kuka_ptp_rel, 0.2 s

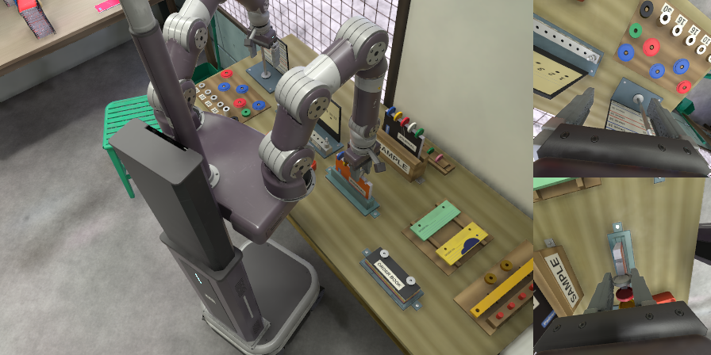R joints 18 20 40 120 -3 -2 -87, 300 -264 139, 2 -1 -100, -95 31 -2, 32. L joints 9 47 13 80 0 40 -9, 527 266 188, 0 0 -100, 0 100 0, 94. Torso joints 813. Base. Camera -425 -610 1239, 41 42 -81, 60 -79 -11

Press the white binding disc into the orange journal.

R: PTP_REL {A1 0.00, A2 -0.09, A3 0.13, A4 -0.07, A5 0.24, A6 0.03, A7 -0.24}
R: GRIP(0.3)
